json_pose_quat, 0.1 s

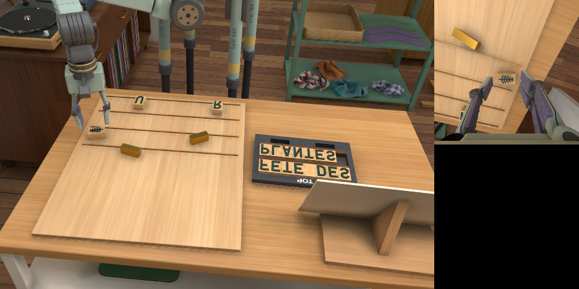R 718 -55 78, 0 0 -100, 53 -85 0, 54. Base. Camera 1446 511 728, -73 -23 -64, -33 94 3
{"arm": {"position": [0.718, -0.055, 0.078], "rotation": [0.002, -0.961, -0.275, 0.000], "gripper": 0.054}, "base": [0.000, 0.000, 0.000]}

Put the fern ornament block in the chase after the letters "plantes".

{"arm": {"position": [0.718, -0.055, 0.075], "rotation": [0.001, -0.961, -0.276, 0.000]}}
